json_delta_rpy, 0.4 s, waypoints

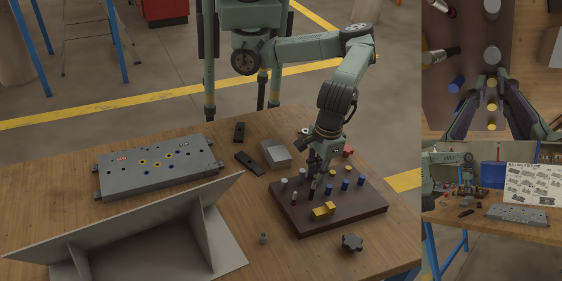R 720 115 48, 0 0 -100, -97 -25 0, 16. Base. Camera 1359 -198 731, -76 3 -65, 6 100 -2

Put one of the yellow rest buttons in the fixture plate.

{"arm": {"position": {"x": -2.4, "y": -7.0, "z": 48.8}, "grip": 0.07}, "base": {"forward": 0.0, "left": 0.2, "turn_left": 0.0}}
